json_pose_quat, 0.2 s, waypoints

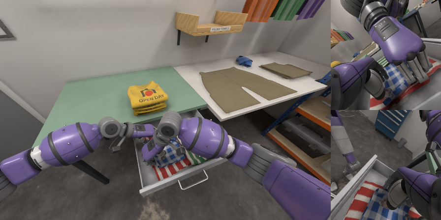R 374 34 752, 7 -22 -97, -30 93 -23, 29, tips 15 25 124, 21 69 125, 4 69 125, -12 68 122. L 464 64 751, 7 -21 -97, -30 93 -23, 28, tips 15 -25 124, 21 -69 125, 4 -68 125, -12 -68 121. Base. Head 0 45. Camera 186 0 1249, 71 0 -71, 0 -100 0
{"right": {"position": [0.374, 0.034, 0.752], "rotation": [0.019, -0.153, 0.981, -0.113], "gripper": 0.029, "thumb": [0.015, 0.025, 0.124], "index": [0.021, 0.069, 0.125], "middle": [0.004, 0.069, 0.125], "ring": [-0.012, 0.068, 0.122]}, "left": {"position": [0.464, 0.064, 0.751], "rotation": [0.020, -0.155, 0.981, -0.112], "gripper": 0.028, "thumb": [0.015, -0.025, 0.124], "index": [0.021, -0.069, 0.125], "middle": [0.004, -0.068, 0.125], "ring": [-0.012, -0.068, 0.121]}, "base": [0.000, 0.000, 0.000], "head": [-0.001, 0.784]}

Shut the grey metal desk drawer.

{"right": {"position": [0.373, 0.036, 0.754], "gripper": 0.027, "thumb": [0.015, 0.026, 0.125], "middle": [0.004, 0.068, 0.125]}, "left": {"position": [0.463, 0.065, 0.753], "rotation": [0.019, -0.155, 0.981, -0.112], "index": [0.021, -0.068, 0.125]}}
